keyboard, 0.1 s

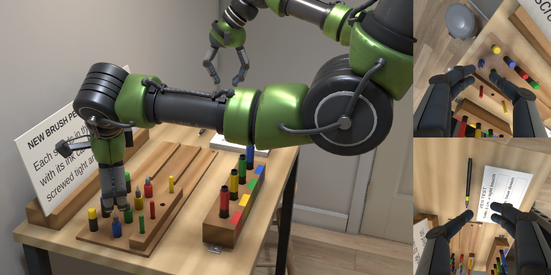R 55 446 1157, 0 100 -1, 100 0 -8, 30, tips 0 -24 145, 12 23 147, -12 23 146. L -163 502 706, 1 100 -3, -26 3 96, 24, tips 0 21 146, 12 -20 147, -12 -20 147. Base. Camera 585, 0 47 88, 100 -1 0

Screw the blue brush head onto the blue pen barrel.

L> f6 x1
